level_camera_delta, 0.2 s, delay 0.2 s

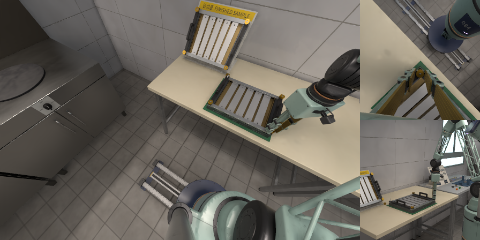R 469 555 282, 0 100 0, -100 0 -10, 34. Base. Camera 634, 0 86 51, 100 0 0

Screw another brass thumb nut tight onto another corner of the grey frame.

R500500500500424500500 B500500500
